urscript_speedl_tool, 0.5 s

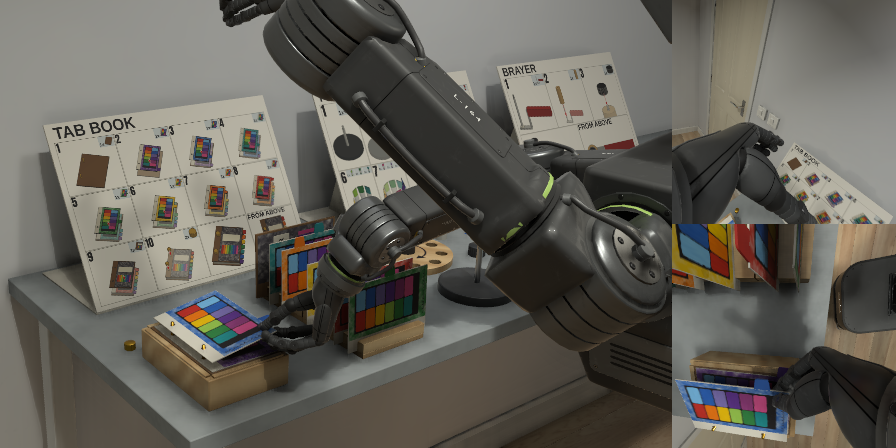R -64 565 1113, -94 35 4, 35 94 1, 0, tips 12 34 104, 18 44 106, 4 46 105, -10 36 101, -23 40 92. L -81 153 1218, -15 53 84, 98 0 18, 81, tips 13 10 103, 18 -89 104, 3 -90 105, -11 -90 102, -24 -88 86. Base. Camera 643, 2 35 94, 100 -4 0

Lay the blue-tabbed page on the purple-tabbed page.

speedl(in_tool([0.000, 0.000, 0.000, 0.00, 0.00, 0.00]), a=5) # right
rq_move(235) # right
set_thumb([-0.001, -0.009, 0.001]) # right
set_index([0.000, 0.010, -0.001]) # right
set_middle([0.000, 0.008, 0.001]) # right
set_ring([0.000, 0.011, 0.000]) # right
set_little([0.000, 0.007, 0.000]) # right
speedl(in_tool([0.000, 0.000, 0.000, 0.00, 0.00, 0.00]), a=5) # left
rq_move(0) # left
set_thumb([0.000, 0.000, 0.000]) # left
set_index([0.000, 0.000, 0.000]) # left
set_middle([0.000, 0.000, 0.000]) # left
set_ring([0.000, 0.000, 0.000]) # left
set_little([0.000, 0.000, 0.000]) # left
set_base([0.000, 0.000, 0.000])
